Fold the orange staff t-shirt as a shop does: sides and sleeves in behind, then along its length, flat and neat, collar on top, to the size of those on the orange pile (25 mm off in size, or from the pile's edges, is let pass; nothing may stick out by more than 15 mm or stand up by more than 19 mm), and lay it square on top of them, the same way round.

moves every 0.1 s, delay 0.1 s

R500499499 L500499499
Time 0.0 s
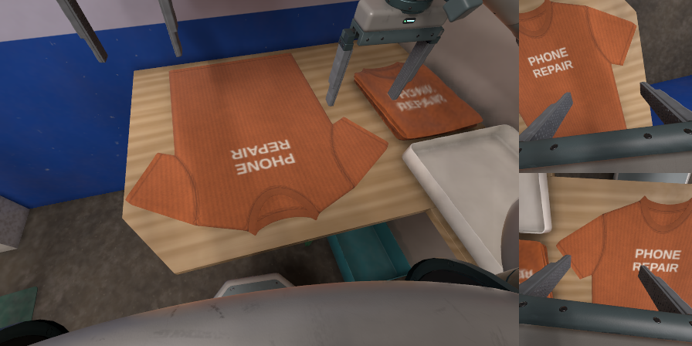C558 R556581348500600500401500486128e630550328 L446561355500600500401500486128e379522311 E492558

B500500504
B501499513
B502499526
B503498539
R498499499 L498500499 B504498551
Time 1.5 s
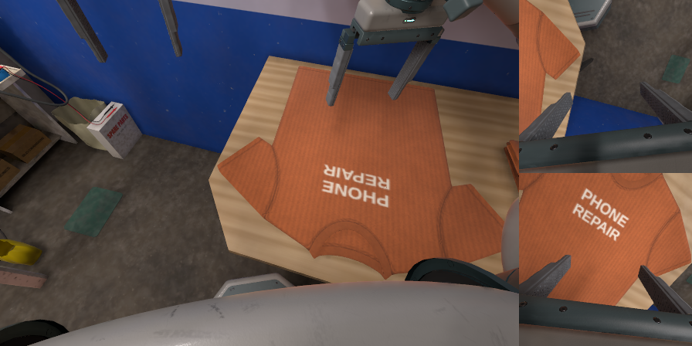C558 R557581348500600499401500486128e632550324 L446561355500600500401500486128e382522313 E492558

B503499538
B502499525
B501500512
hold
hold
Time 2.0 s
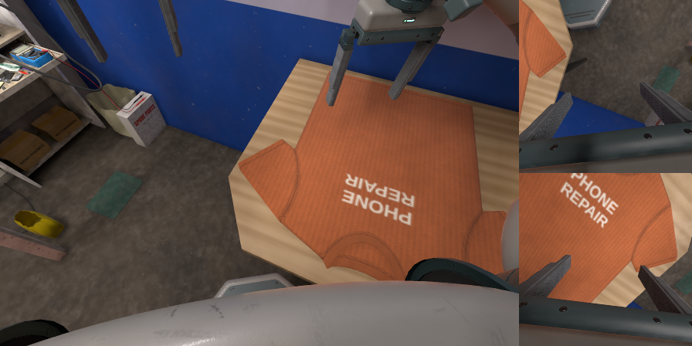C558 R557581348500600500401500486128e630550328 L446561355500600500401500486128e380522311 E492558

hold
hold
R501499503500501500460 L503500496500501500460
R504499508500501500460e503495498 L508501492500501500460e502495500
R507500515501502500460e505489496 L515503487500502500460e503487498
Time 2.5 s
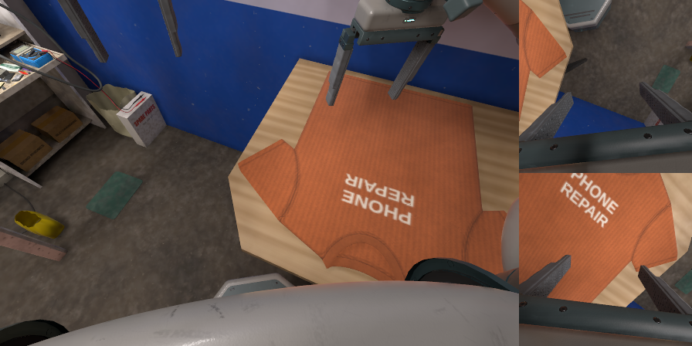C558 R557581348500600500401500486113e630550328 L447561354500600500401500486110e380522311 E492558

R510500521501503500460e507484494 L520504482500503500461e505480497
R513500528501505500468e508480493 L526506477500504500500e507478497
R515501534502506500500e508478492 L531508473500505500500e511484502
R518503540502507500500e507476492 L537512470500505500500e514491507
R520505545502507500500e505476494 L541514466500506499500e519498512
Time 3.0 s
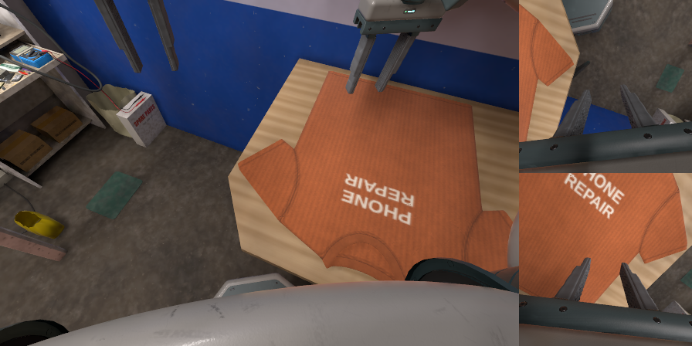C558 R561581358500600500400500491056e633544325 L456564347500600500400500491056e382515310 E492558

R522506548502507500500e502480496 L544517464500507499500e522500515
R523508549503508499500e500488499 L545519463500507499500
R522509548503508499500 L546521463500507499500
R500499500500500500500 L497498502500499500500
R499501501 L483492514
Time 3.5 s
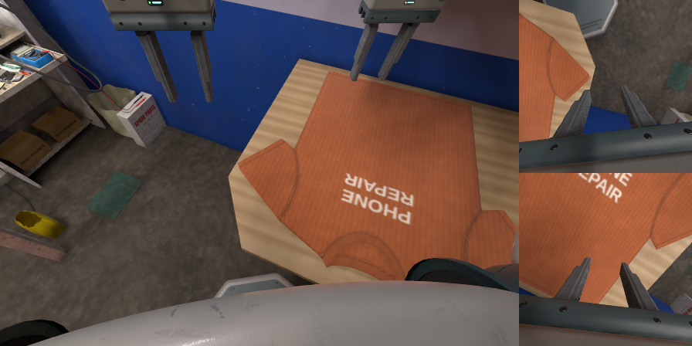C558 R566583370500600501400500497056e634538324 L473571335500600501400500499056e390514316 E492558

hold
hold
L497499502500500500500
L499499500
E490486
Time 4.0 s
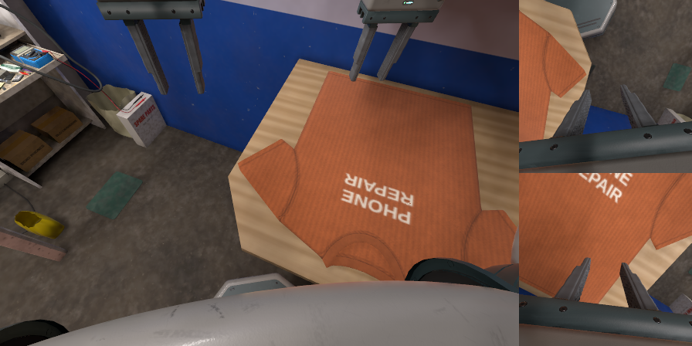C558 R565583370500600501400500496056e634538325 L467568339500600500400500496056e387515314 E492558

E470459
E443424
E420393
E406375
E405373
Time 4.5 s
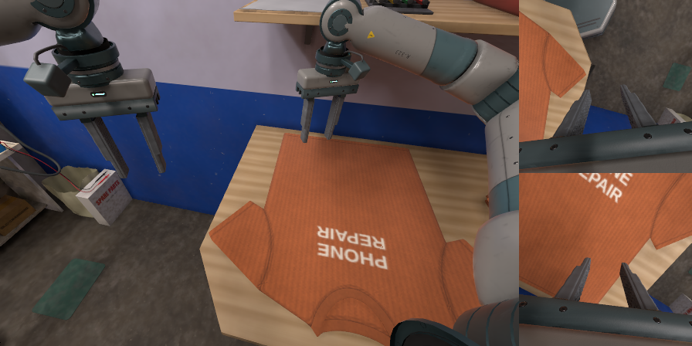C540 R533589376500600501403500474056e610544347 L444574324500600500403500474056e372521282 E479540

E417389
E440420
hold
hold
hold
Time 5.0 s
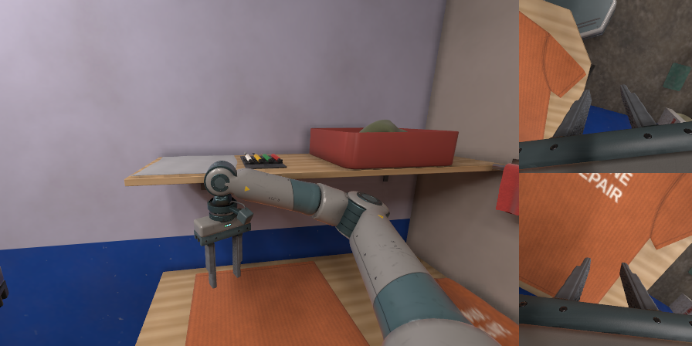C513 R481600375500600501418500443056e563555374 L414585296500600500418500443056e361532232 E458513

hold
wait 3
R501503497 L503501500
R501506495500501500500 L507502500500501500500
R502511491500502500500 L512504499500502500500
R503513487501503500500 L516505498
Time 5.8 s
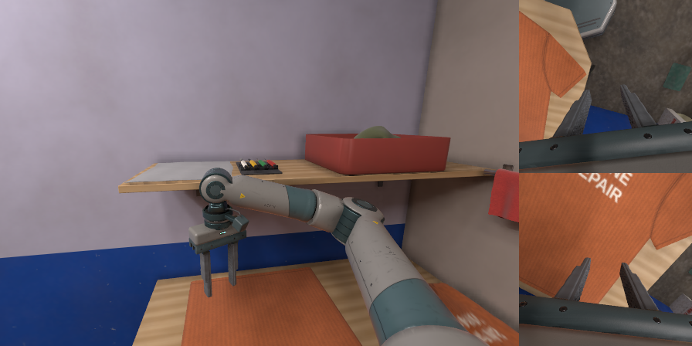C512 R480601374500600501418500442056e562556374 L414586295500600500419500442056e362532230 E458512

R504516485501504500500 L521506496500503500500
R504521485501505500500 L525508496500503500500
R502527490501505500500 L529511497500504500500
R501533495501505501500 L532514497500504500500
R500540500501506501500 L535516497500505499500
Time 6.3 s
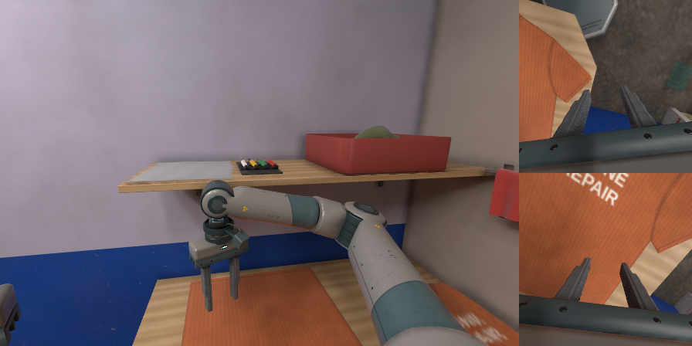C512 R481608370500600502416501446056e563559374 L422589294499600500417499445056e364532234 E458512

R500545503501506501500 L537518497500505499500
R500546506501507500500e503517500 L538519497500506499500
R499542509501507500500 L539519496500506500500
R498533512501506501500 L539520496500506500500
R497523515501506501500 L538520496500506500500
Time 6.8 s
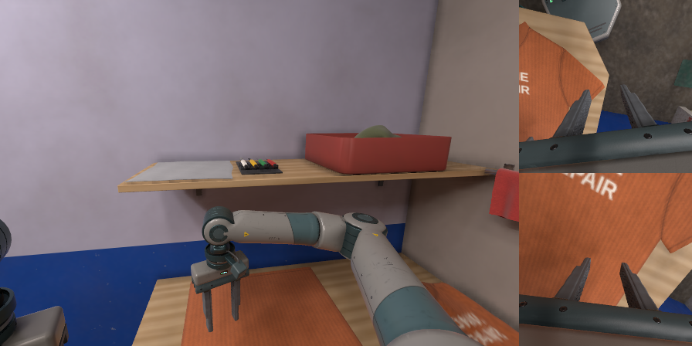C512 R481624371500600503411501453056e565565373 L436595293500600500413499451056e368533243 E458512

R497516519502506501500 L537521497500505499500
R495510524502506501500 L537521497500505499500
R494508531502505501500 L536522497500505499500
R493506536502505501500 L536522497501506499500
R493505541502505501500 L535523497501506499500
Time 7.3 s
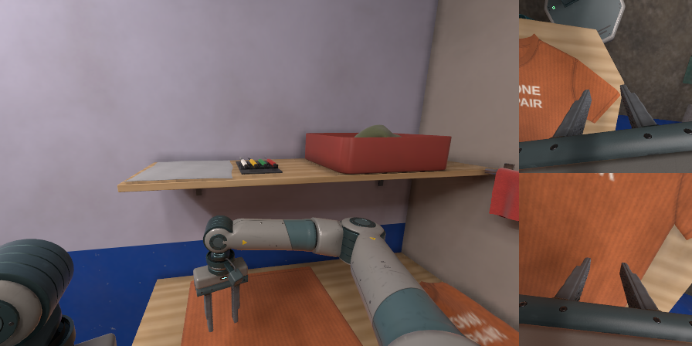C512 R479632379499600504408501461056e565568374 L450603292500600499410499457056e375536254 E458512

R492504545502505501500 L535523497500506499500
R491503548502505501500 L535524497500506500500
R491503550502506501500 L534524497500505500500
R491503550502506501500 L534525497500505500500
R491503550502506500500 L533525497500505499500
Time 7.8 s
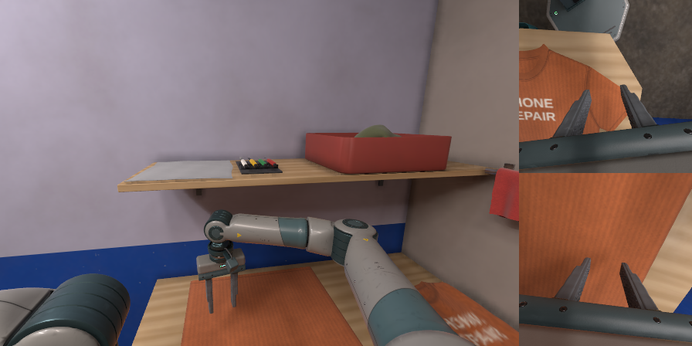C512 R476634396499600506406500467056e560569374 L463613292500600500407499464056e384540265 E458512

R491504549503505500500 L532526498500505499500
R491505547503505500500 L532527498501505499500
R491507545503505501500 L532528498501505500500
R492508543 L532529498501505500500
R492509541503504501500 L531530498500505500500e528518522
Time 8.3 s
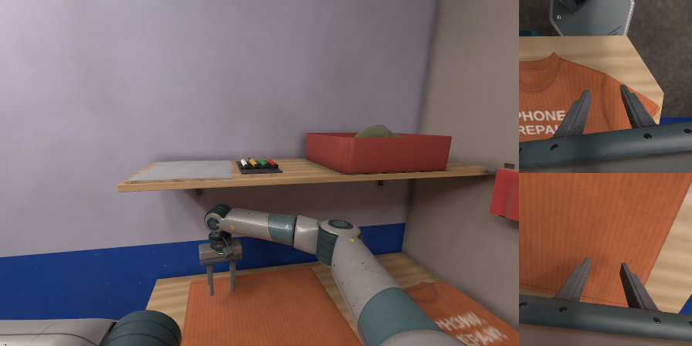C512 R473636415499600507403501474056e552570375 L476623291500600500404500470056e394547274 E458512

R493510540 L530530498500504499500
R493511539503503501500 L528530498500504499500
R493512537 L527529498501504500500
R494511533502503501500 L525527498501504500500
R494510529502503500500 L522524498501504500500
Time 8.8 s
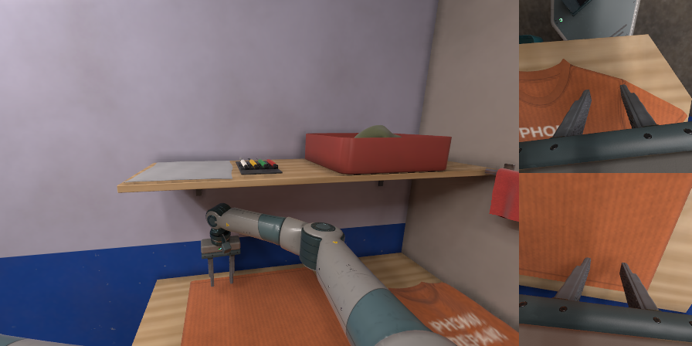C512 R470641431498600509402500478056e541572375 L487635291500600499403500476056e404554282 E458512

R495508525 L519521498
R495507521502502500500 L515518498500503500500
R496505516 L512514499
R497504512502501500500 L510511499500502500500
hold
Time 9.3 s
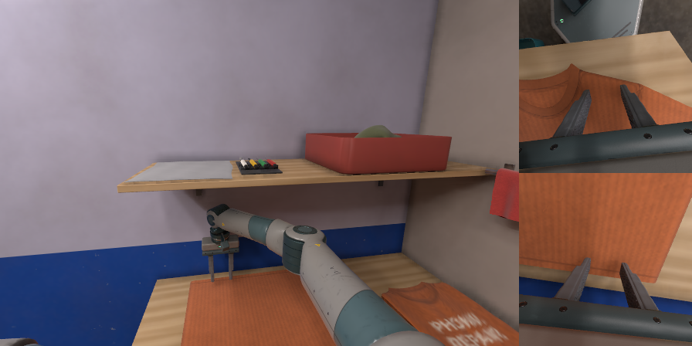C512 R468645441498599510402500481056e531574374 L494643291500600500402500480056e412560286 E458512

R499500503
hold
hold
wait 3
R501498498 L500499498
R501497497 L500499497
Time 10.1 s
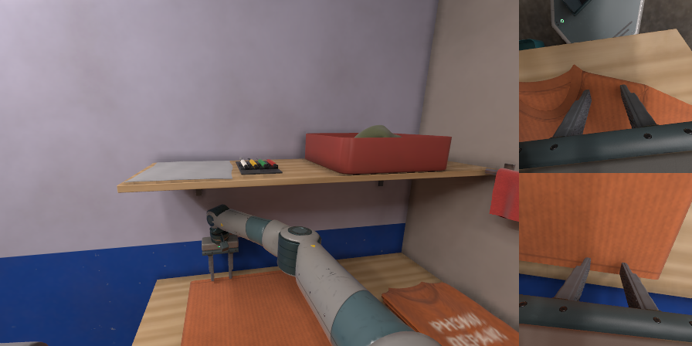C512 R468646443498599512402500481056e528574374 L496645291500600500402500481056e413561287 E458512

hold
hold
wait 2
E495501
E475508
E443517
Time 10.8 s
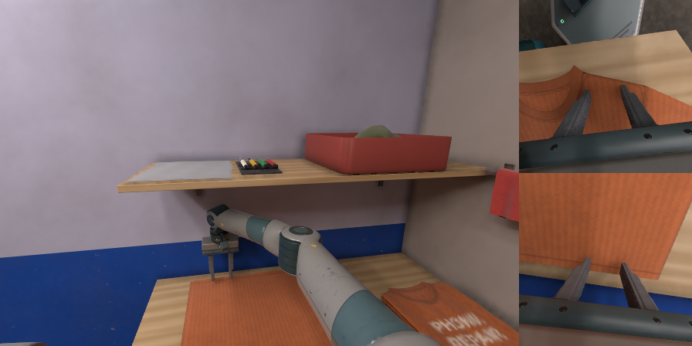C512 R467645443498599512402500481056e528574374 L495645290500600500402500481056e413561287 E458512

E408527
E382535
E373538
E382535
E409527
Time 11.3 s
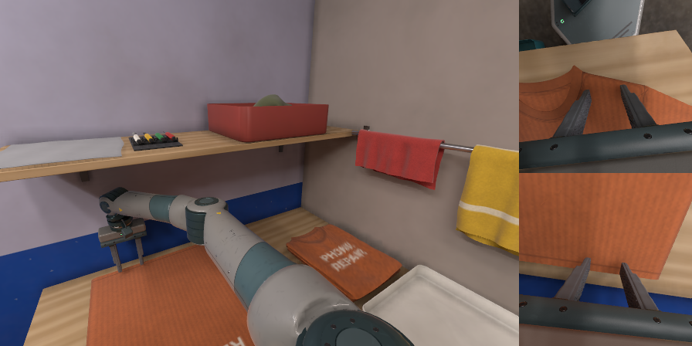C520 R377642407493599510419500441056e462571371 L468642281500600500420500440056e396558243 E432520

hold
hold
hold
hold
hold
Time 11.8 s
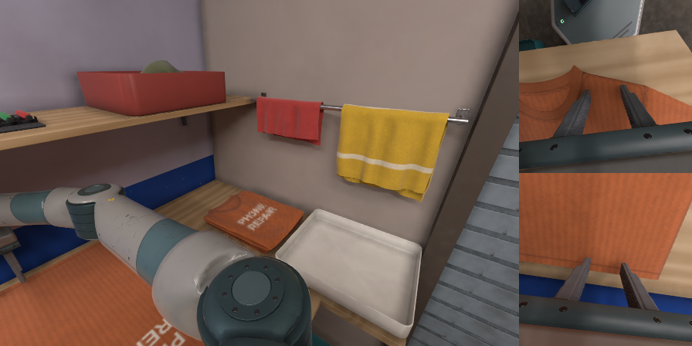C525 R327640359491599507442500419056e419568351 L453640268500600500442500418056e396556209 E414525

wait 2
E503501
E520508
E548520
E583534
E614547
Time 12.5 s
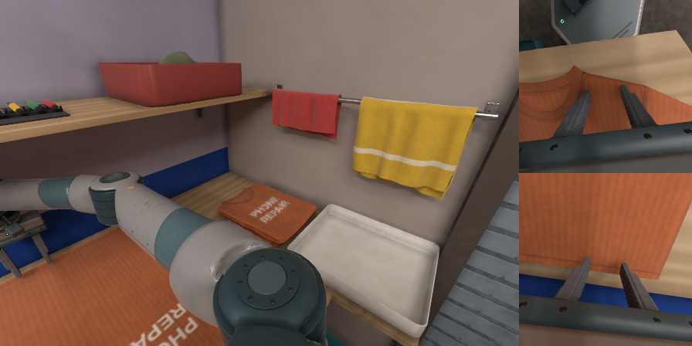C527 R342639376491599508434500425056e432567359 L458639273500600500434500425056e395555220 E420527

E638556
E649561
E649561
E635556
E610545
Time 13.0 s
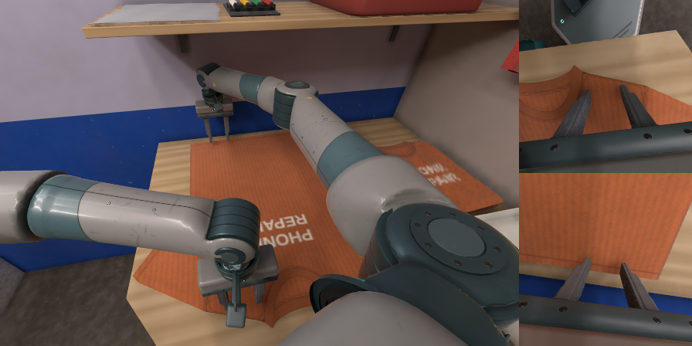C544 R478632448499599512401500486056e536561376 L499632294500600500401500486056e416548295 E461544

E575531
hold
hold
hold
hold
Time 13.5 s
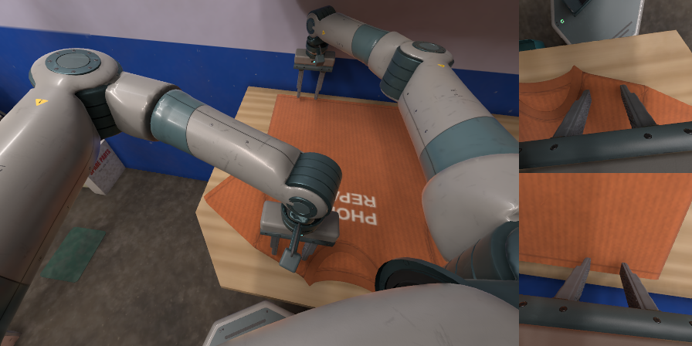C552 R549630446503599512402500518056e581558359 L520630294500600500402500518056e442546321 E480552

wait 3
R499500498 L499500499
R499502499 L499503499
R499506499 L499506499
R499508500 L499508499500500499500
R498510500 L499509499
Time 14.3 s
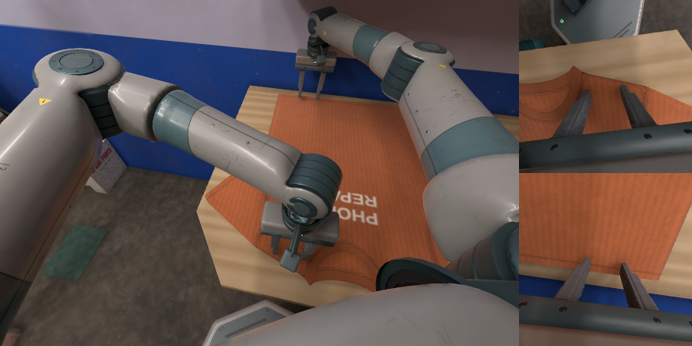C552 R550631446503599512402500519056e581559359 L520631294500600500402500518056e442546321 E480552

R498511500 L499510499
R498511500501500501500 L499510499
R499510500 L499510499
R499508500 L500508499
L500506500
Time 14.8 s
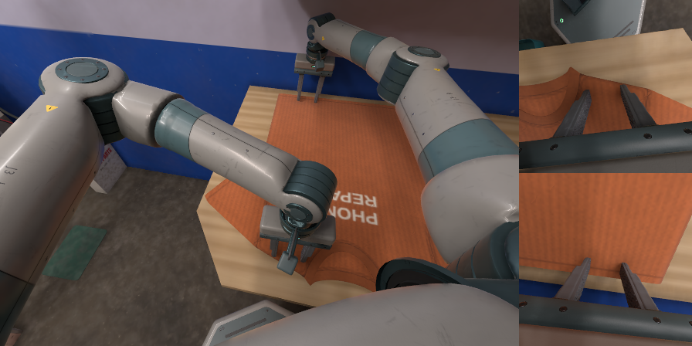C552 R550635447502599512402500519056e580561360 L520635294500600500402501518056e442549321 E480552

R499506500
R499504499 L499503500
hold
L499502500
R499503499
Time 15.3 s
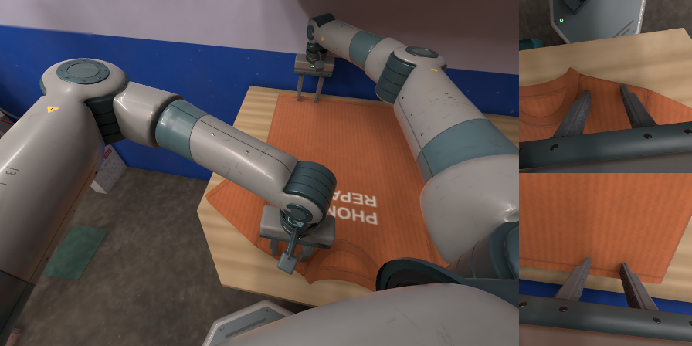C552 R550635448502599512402500519056e579561360 L520635295500600500402500518056e442549322 E480552

L500501500
hold
hold
R499502499
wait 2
R499502499500500500493 L499501499500500500493
hold
R499503499 L499502499
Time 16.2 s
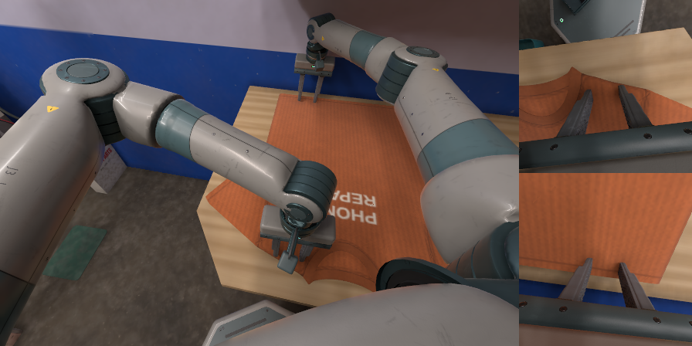C552 R550634447502599512402500519049e579561360 L520635294500600500402500518049e442549322 E480552

hold
R499502499501500500494 L499502499500500500495
hold
L499501499
hold
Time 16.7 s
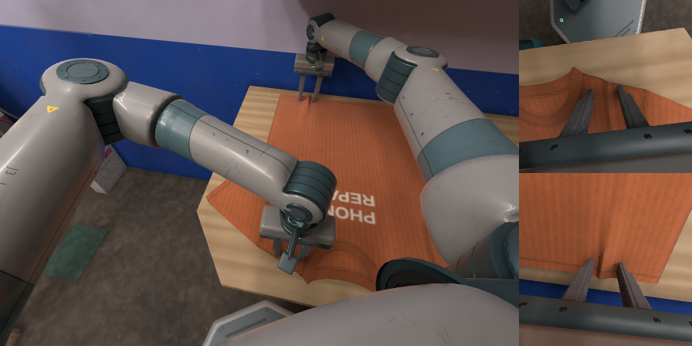C552 R549634447502599512402500519043e579561360 L520635294501600500402501518044e442549322 E480552

R499502499500500500495 L499502499500500500494
hold
hold
hold
R500502498500499500494 L499501499500500500494
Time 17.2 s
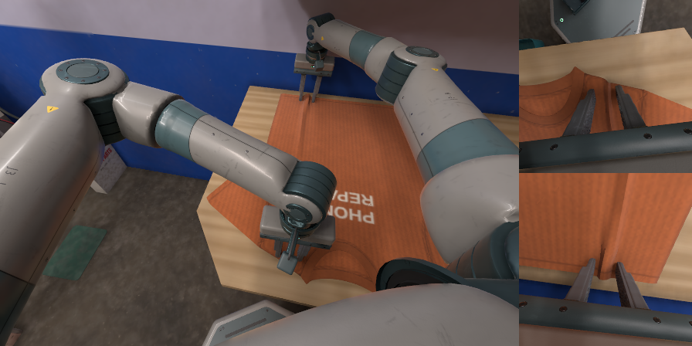C552 R549634448502599512402500519039e579561360 L520635294501600500402501518039e441549322 E480552

hold
R500503498
L499502499
R500502498500500500494 L499502499500500500494
hold
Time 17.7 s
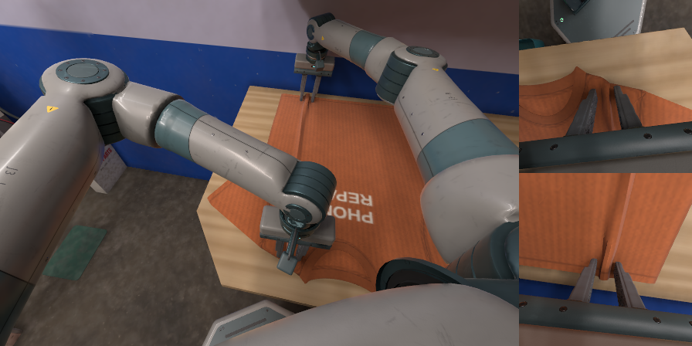C552 R549634447502599512402500518027e579561360 L520635294501600500402501518027e441549321 E480552

hold
R500503499 L499501499
R499503499500500500494 L499501499500500500494
hold
R499502498 L499502499
